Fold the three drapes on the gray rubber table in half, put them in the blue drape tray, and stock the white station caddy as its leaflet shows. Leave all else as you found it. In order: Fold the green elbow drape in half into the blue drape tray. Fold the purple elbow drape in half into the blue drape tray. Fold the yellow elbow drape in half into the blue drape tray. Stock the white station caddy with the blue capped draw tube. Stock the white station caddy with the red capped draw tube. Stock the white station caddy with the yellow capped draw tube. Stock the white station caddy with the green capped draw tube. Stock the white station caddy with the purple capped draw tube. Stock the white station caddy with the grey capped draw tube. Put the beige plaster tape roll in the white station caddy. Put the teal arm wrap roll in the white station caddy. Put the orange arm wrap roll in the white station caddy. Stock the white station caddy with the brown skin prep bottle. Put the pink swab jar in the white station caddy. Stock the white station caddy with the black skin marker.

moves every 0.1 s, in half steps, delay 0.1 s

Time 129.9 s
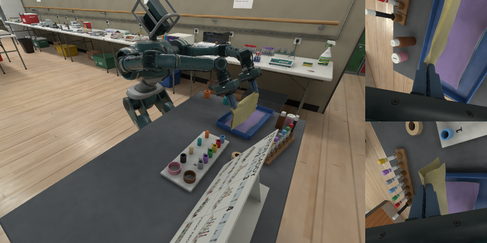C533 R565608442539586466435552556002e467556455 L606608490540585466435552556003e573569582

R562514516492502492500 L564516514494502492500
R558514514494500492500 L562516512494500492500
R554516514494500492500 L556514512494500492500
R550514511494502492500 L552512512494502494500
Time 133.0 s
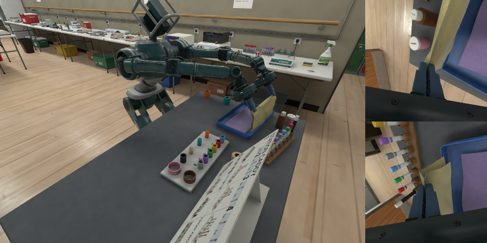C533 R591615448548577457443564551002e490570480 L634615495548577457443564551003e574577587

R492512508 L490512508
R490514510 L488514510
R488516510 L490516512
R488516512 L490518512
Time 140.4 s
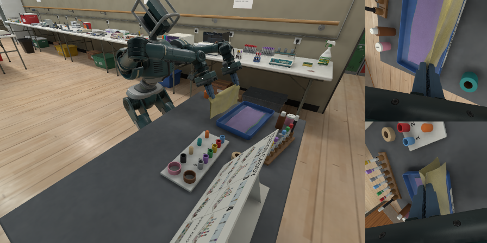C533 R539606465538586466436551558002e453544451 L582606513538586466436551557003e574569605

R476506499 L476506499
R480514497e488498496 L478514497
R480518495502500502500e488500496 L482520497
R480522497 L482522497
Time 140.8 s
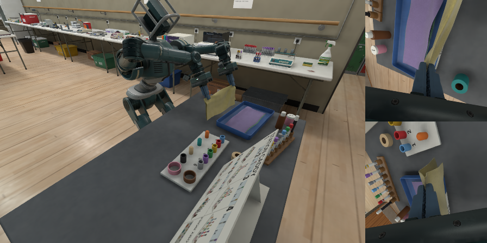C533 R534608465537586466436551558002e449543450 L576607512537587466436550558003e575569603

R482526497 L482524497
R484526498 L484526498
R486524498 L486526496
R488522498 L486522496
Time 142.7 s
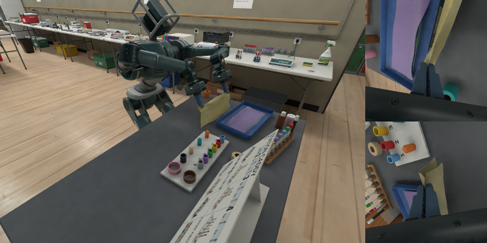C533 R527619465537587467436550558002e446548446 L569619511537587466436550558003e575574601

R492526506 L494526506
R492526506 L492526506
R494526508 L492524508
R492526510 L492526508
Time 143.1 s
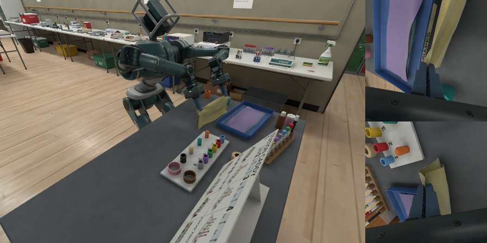C533 R525625466537587467436550558002e447550446 L568625513537587466436550558003e575577602

R490526510e506504500 L490526510e500504502
R488526510 L488526512
R486524512 L486526514
R484526514 L484526514
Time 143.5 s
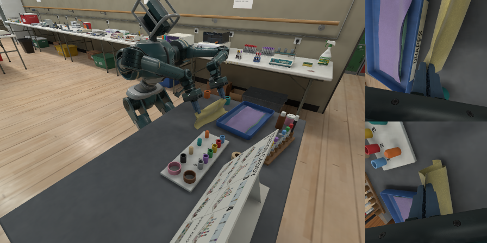C533 R523631468537587467436550558002e448552445 L566630515537587466436550558003e575578603

R484526514 L486524514
R484522516 L484524514
R486520516 L484522514
R484522516 L484520516
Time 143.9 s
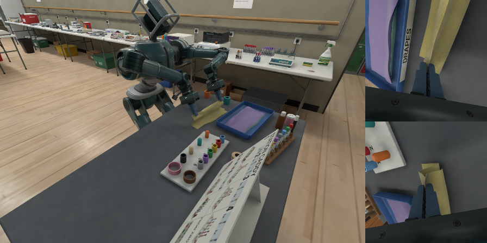C533 R520636471537587467436550558002e449555445 L562636518537587466436550558003e575581604

R484522514 L484522516
R484520514 L484520514
R484518514 L484518514
R484516514 L484516516
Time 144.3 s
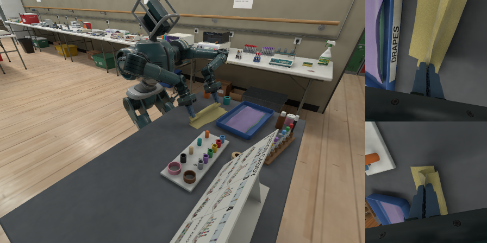C533 R516641474537587467436550558002e450558445 L559641521537587466436550558003e574584606

R484514514 L486514516
R486512514 L486512514
R486510514 L484512514
R484510514e508502504 L484512514
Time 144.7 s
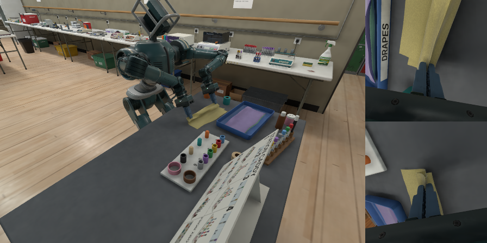C533 R513644477537587467436550558002e451560444 L555644524537587466436550558003e574586607

R482510515 L484510514
R484510516 L486510516
R484510514 L484510516
R486508514 L484508514
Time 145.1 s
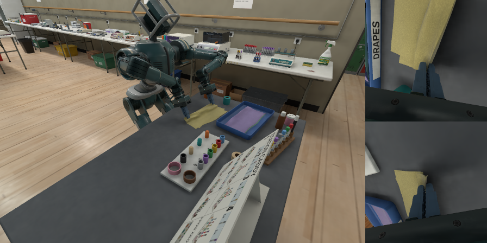C533 R509646481537587467436550558002e453561445 L552646528537587466436550558003e574587608

R488508514 L486506512
R488508512 L490506510
R490506508 L492506510
R492502506 L492504508
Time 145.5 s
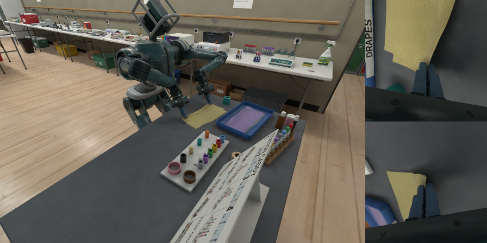C533 R506648484537587467436550558002e454563445 L549648530537587466436550558003e573589609

R494502504 L494502504e500494494
R498502502 Le500494494
hold
hold
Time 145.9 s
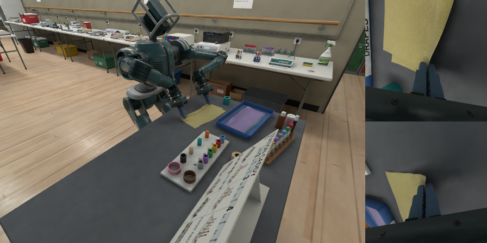C533 R505648484537587467436550558002e454564445 L547648531537587466436550558003e574588609

L500500500500500500512
hold
hold
hold
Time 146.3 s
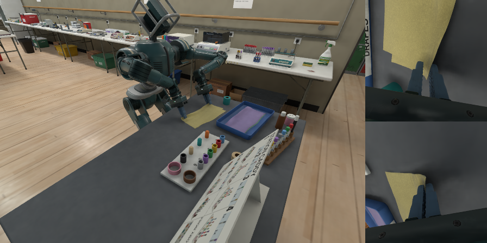C533 R505648484537587467436550558002e454564445 L547648531537587466436550558015e573588609

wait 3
L500498500
L500496500
L500494502
L496492504500500500503
L494488506
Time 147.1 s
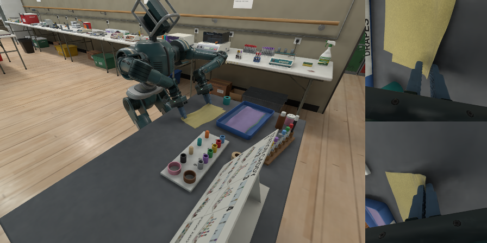C533 R505648484537587467436550558002e454564445 L547648532537587466436550558015e574588609

L492486508
L490484508
L492486506
L494492504
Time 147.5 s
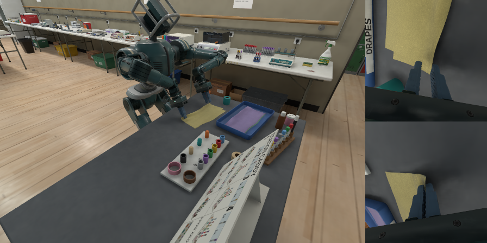C533 R505648484537587467436550558002e454564445 L546644533537587466436550558018e574587609

hold
hold
hold
L502500498504500502503
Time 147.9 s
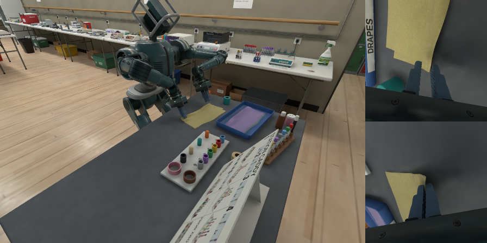C533 R505648484537587467436550558002e454564445 L545643534537587466436550558018e574587609

L502500498506500504505
L502500496508498508500
L502500496512498514500
L502500494516500516500
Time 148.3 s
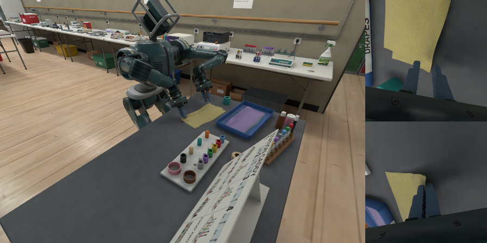C533 R505648484537587467436550558002e454564445 L545644533533590471433544560023e574586608

L502500492517500519504
L504500492517500521500
L504498492517500521503
L504498494517500521500
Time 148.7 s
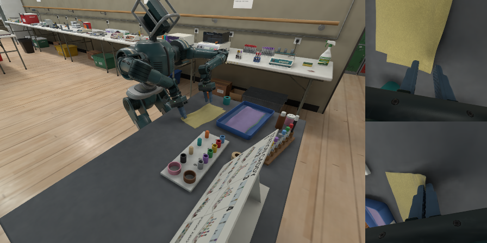C533 R505648484537587467436550558002e454564445 L546644532519597484428525565030e574584606

L502498494517500521500
L502498494515500518500
L502498494514500514504
L502500496510500510500
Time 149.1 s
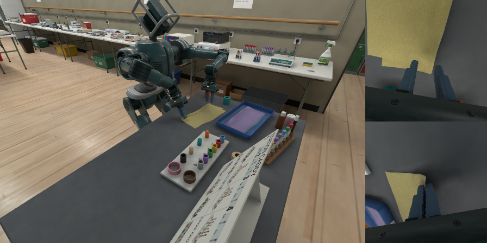C533 R505648484537587467436550558002e454564445 L547643530504600496426506567033e575583602

L502500498506500506500
L500502500
L500506500
L500512500
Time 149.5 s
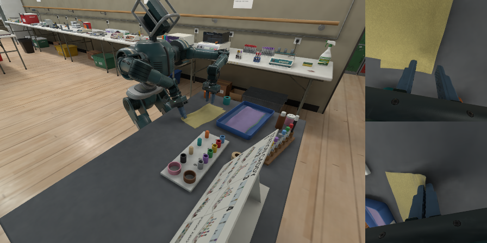C533 R505648484537587467436550558002e454564445 L547643530500600501426500567034e575583600

L500514500
L500516502
L500516502e500500500
L502514500
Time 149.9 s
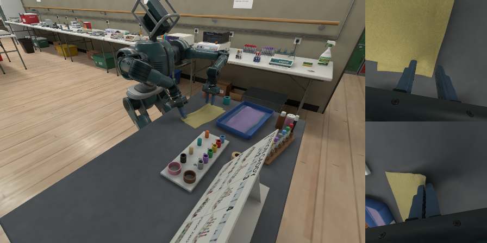C533 R505648484537587467436550558002e454564445 L547647530500600501426500567034e575585600

L500512498
L500510500
L500508500
L502508500
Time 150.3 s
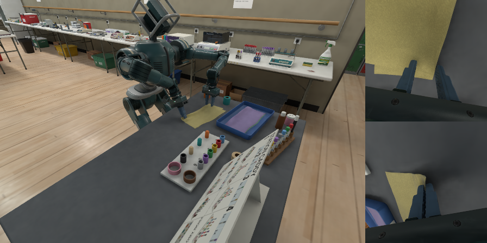C533 R505648484537587467436550558002e454564445 L547649530500600500426500567034e575585599

L500506500
L500504500
L500504500
hold
hold
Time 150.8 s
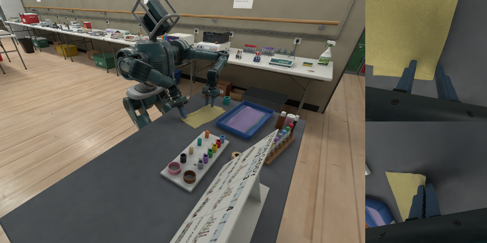C533 R505648484537587467436550558002e454564445 L547650530501600500426500567034e575586599

L498502502500500500495
L496504504500500500490
L496504504
L496504504502500502497
L496504506
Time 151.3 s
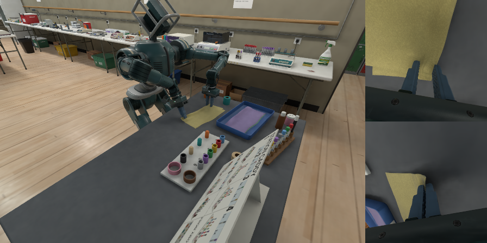C533 R505648484537587467436550558002e454564445 L547650530501600500426501567024e575586600

L494504506500500502495
L494504506
L494504506502500500496
L494504506
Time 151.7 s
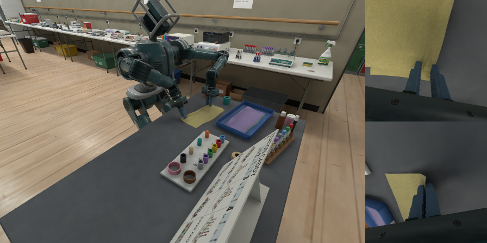C533 R505648484537587467436550558002e454564445 L546650531501600500426501567017e575586600

hold
L496504504
hold
hold
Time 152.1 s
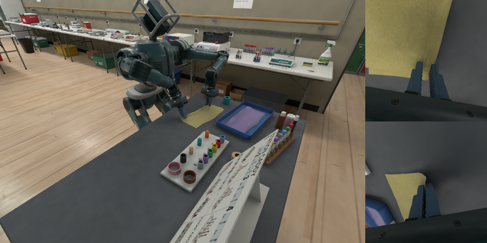C533 R505648484537587467436550558002e454564445 L545650531501600500426501567013e575586600

hold
L496504504500500502495
L494504506500500502493
L494504506502500502495
L494504506
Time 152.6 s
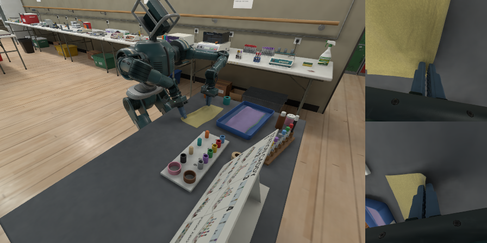C533 R505648484537587467436550558002e454564445 L545650532501600500426501567003e575586601

L494504506
L496504506
hold
L498504504
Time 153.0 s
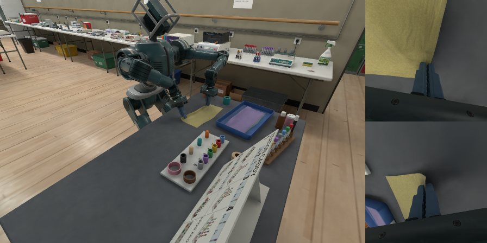C533 R505648484537587467436550558002e454564445 L544650532500600500426500567002e575586601

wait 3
R500496500 L500500502500500500500
R502490498 L502494500500500498500
R504484496 L506484494498500496500
R506478494 L510474490496500494500
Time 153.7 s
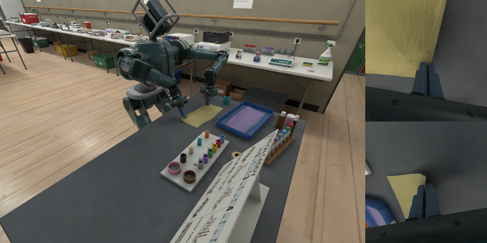C533 R505647484537587467436550558002e454563445 L544650533501600500426501567002e575586601

R508470492 L514466488494500494500
R510466490e490470506 L516460486492500494500
R512462488 L516458484492500492500
R512460488 L516454484492500490500
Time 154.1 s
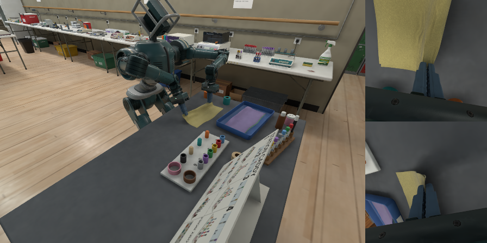C533 R507641483537587467436550558002e452558445 L547643530506600495426507567002e575583601

R512458488 L516454484492500492500
R514458488 L519454483492500492500e502474500
R514460486 L521456483494500492500
R512462486 L518460485494500492500
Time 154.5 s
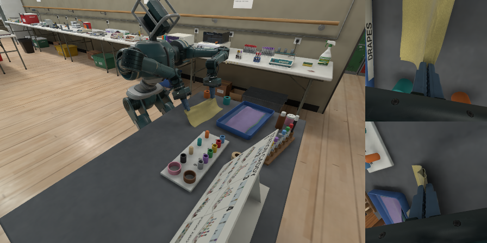C533 R510632480537587467436550558002e448552445 L551632526512599489427516566002e575578601

R512462488 L516460486494500494500
R514460490 L516458488494500494500
R516458490 L516456488494500494500
R518454491 L518454491496500494500
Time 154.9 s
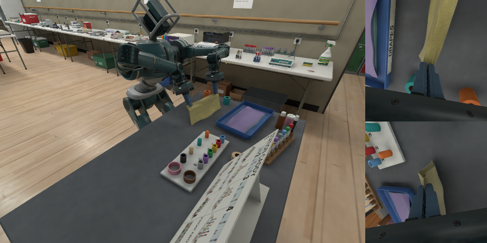C533 R512624478537587467436550558002e444548446 L554624523517598486428522565002e575574601

R520454491e494474510 L520454491496500494500
R520456491 L520454491494500496500
R522460491 L522458491494500496500
R524464489 L524466491496500494500
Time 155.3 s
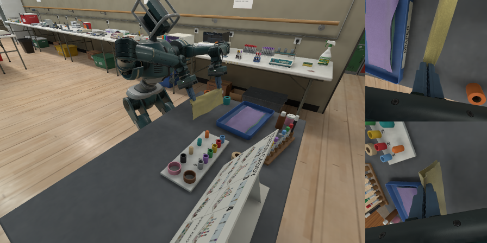C533 R517613475537587467436550558002e442543447 L559613521521596481429528564002e575570601

R526474489 L526474491496500494500
R528482489 L526484491494500494500
R532490489498500498500 L532492491494500492500
R536496491 L536496491494500492500
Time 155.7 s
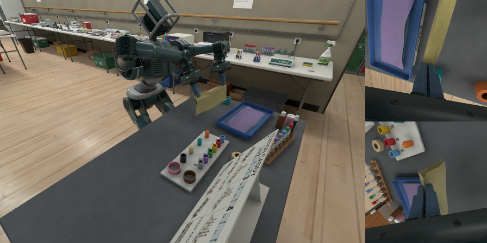C533 R523607473537587467436550558002e444541449 L564607519525594478430534563002e574568602

R540498491 L542498489494500492500e500498512
R546498491498500498500 L548498491492500492500
R550498491 L552496492492500492500
R554496492498500498500 L556498494492500492500
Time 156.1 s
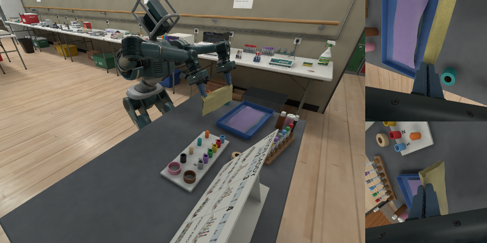C533 R532606471538586466436551558002e450543450 L574606516531591473432541561002e574568604

R558498492498500496500 L556498492492500492500
R558498492496500496500 L558498492492500490500
R558498490496500496500e539504523 L560498492492500490500
R558498490496500496500 L558498492492500492500
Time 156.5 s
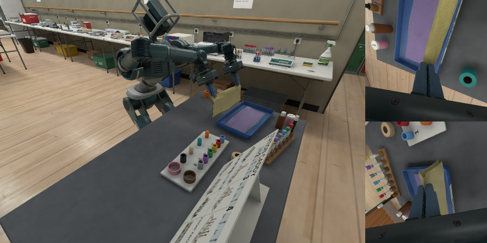C533 R544606469539585464437553557002e458545454 L586605514536587468435548559002e574570606

R556498490496500496500 L556498492494500492500
R552498488498500496500 L554498490494498492500
R548498487498500496500 L548500487494498494500
R544500485496500496500 L544500485496500496500
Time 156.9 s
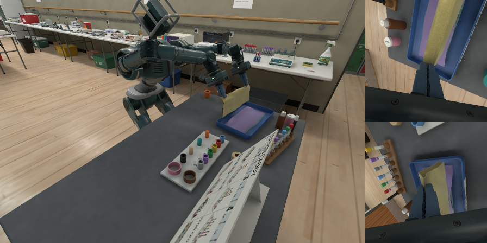C533 R557605466541583463439556556002e466547459 L599605512541584464438555556002e574571607

R543502483 L542500485496500496500
R541504481498500498500 L541502483496500496500e500494488
R541506481498500496500 L541506481498500496500e500496486
R541508479496500496500 L541506481498500496500
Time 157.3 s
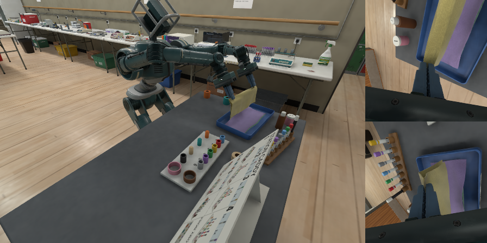C533 R567606463543582461439558555002e472551462 L608606509543581461440558554002e575572604

R541510477496500496500 L541512481496500496500
R541514479 L543514479496500496500
R541516477498500496500 L543516479498500496500
R539516479496500496500 L541516479498500496500
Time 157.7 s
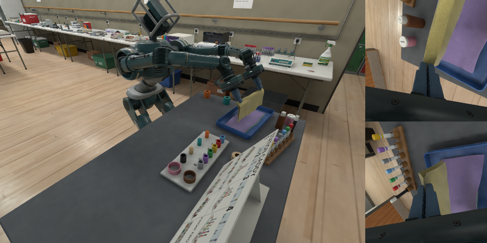C533 R576608458544580460441560554002e478556466 L617608504545579459441561553002e575573599

R535516479 L537516481
R535516479498500496500 L535516483498498498500
R533516481498500496500 L533516483498498498500
R529516483 L528514485498500496500
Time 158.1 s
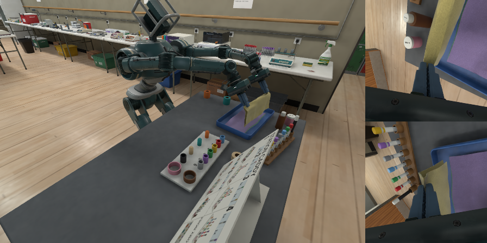C533 R584612453546578458442562553002e484562472 L626612499547578459442562553002e575575593

R522512487498500498500 L522512489
R518510489 L520510491498500498500
R512506492498500498500 L514506492
R508504494 L510504496
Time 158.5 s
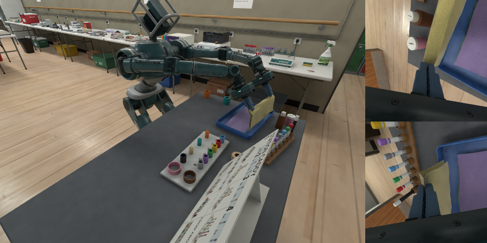C533 R589615450547577458443563552002e488568477 L631615496548577457443564552002e574577589

L504502498
hold
hold
hold
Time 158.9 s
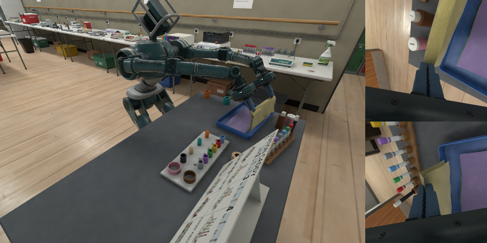C533 R590616449548577457443564551002e489569479 L632615495548577457443564552002e574578588

hold
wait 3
R498502502 L498502502
R496504504 L496504504
R492506506 L494508508
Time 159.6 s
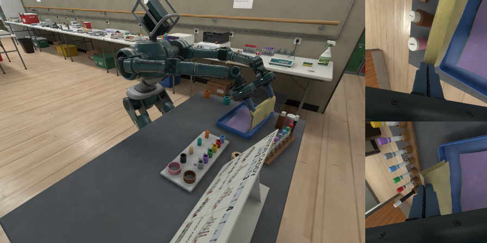C533 R590616450548577457443564552002e489569478 L632615495548577457443564552002e574578588

R490510508 L490510510
R488512510 L488512512
R488512512 L488512512
R488514512 L490514512
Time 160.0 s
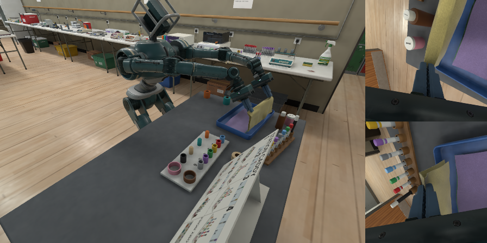C533 R588618451548577457443564551002e487568475 L630617497548577457443564552002e575579591

R488514510 L490514512
R490516508 L490516510
R490520508 L492520508
R492524508 L494524508e502502506
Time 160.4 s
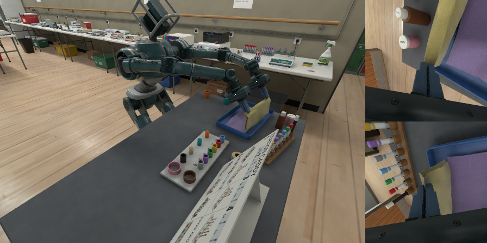C533 R586621454548577457443564551002e485567472 L627621500548577457443564551002e575580594

R492526506 L492524508
R492526506 L492524508
R492524508 L494526508
R490526508 L494528508
